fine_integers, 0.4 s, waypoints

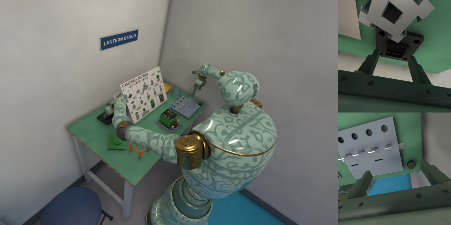R 525 -422 145, 0 1 -100, 27 -96 -1, 106. L 698 254 55, 44 16 -88, -34 94 0, 64. Base. Camera -92 611 923, 46 -57 -67, -63 -75 20
52499,-42226,14481,-31065,-4238,22,10605,69839,25410,5506,-4560,26192,1114,6390,0,0,0

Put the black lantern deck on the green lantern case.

52503,-42182,14456,-31091,-4231,11,10605,69772,25543,3272,-4561,26193,1115,6390,3,-10,-1
